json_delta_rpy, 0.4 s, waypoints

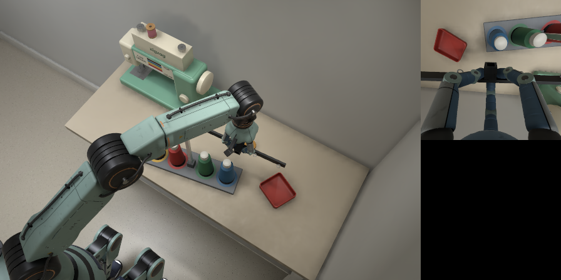R 560 -262 191, 0 -1 -100, 38 93 -1, 14, tips 0 -19 145, 14 9 145, -8 4 145. Base. Camera 100 -498 1230, 36 28 -89, 56 -83 -3

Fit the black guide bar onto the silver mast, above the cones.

{"arm": {"position": {"x": 0.9, "y": -0.3, "z": -0.4}, "rotation": {"roll": 0.0, "pitch": 0.1, "yaw": 0.0}, "grip": 0.00, "thumb": {"thumb_x": 0.0, "thumb_y": 21.7, "thumb_z": -11.8}, "index": {"index_x": -26.9, "index_y": -16.0, "index_z": -19.9}, "middle": {"middle_x": 25.0, "middle_y": -14.0, "middle_z": -20.0}}, "base": {"forward": -15.2, "left": 14.6, "turn_left": 0.0}}
